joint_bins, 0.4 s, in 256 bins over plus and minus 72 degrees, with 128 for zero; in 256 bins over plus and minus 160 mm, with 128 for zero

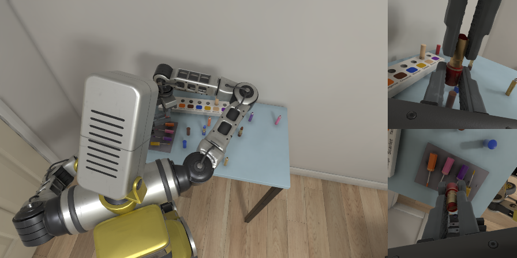R joints 105 56 -94 114 -79 94 141, 393 -223 188, 0 1 -100, -99 -13 0, 14. L joints 46 7 -68 85 -61 26 -72, 394 -224 149, -2 -100 0, -100 2 1, 18. Torso joints 353. Base. Camera -216 -89 999, 50 -22 -84, -35 -94 3

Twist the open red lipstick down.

129 128 127 128 128 128 152 67 128 128 128 128 128 128 128 0 127 128 128 128
